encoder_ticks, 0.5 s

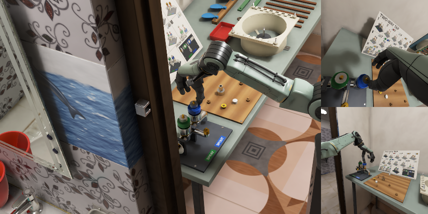R joints -82 7 111 -23 -89 34, 217 498 148, 0 0 -100, 74 67 0, 54, tips 16 23 148, 31 96 150, 9 96 150, -13 49 79. Torso joints 789. Camera -1084 283 1347, 71 18 -68, 15 -98 -10
1117,2129,3317,1790,1040,2437,54,16,23,148,31,96,150,9,96,150,-13,49,79,789

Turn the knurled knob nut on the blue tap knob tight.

1114,2187,3241,1790,1056,2446,61,22,16,149,31,96,150,9,96,150,-13,49,79,789
